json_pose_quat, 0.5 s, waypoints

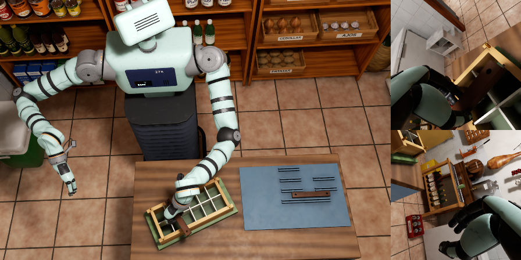R 475 -321 203, 39 -16 -91, 79 56 24, 24, tips 13 21 105, 18 57 105, 3 57 105. L 584 74 147, 5 20 -98, -51 85 15, 18, tips 13 -22 104, 18 -53 106, 4 -53 105. Base. Camera 910 188 1487, -45 -2 -89, 4 100 -4
{"right": {"position": [0.475, -0.321, 0.203], "rotation": [0.214, 0.469, 0.857, 0.024], "gripper": 0.024, "thumb": [0.013, 0.021, 0.105], "index": [0.018, 0.057, 0.105], "middle": [0.003, 0.057, 0.105]}, "left": {"position": [0.584, 0.074, 0.147], "rotation": [0.049, -0.262, 0.959, 0.093], "gripper": 0.018, "thumb": [0.013, -0.022, 0.104], "index": [0.018, -0.053, 0.106], "middle": [0.004, -0.053, 0.105]}, "base": [0.000, 0.000, 0.000]}

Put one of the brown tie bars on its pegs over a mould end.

{"right": {"position": [0.475, -0.321, 0.202], "gripper": 0.025, "thumb": [0.012, 0.020, 0.105]}, "left": {"position": [0.589, -0.019, 0.141], "rotation": [0.059, -0.176, 0.977, 0.102], "gripper": 0.004, "thumb": [0.014, -0.031, 0.102], "index": [0.018, -0.047, 0.104], "middle": [0.003, -0.050, 0.104]}}
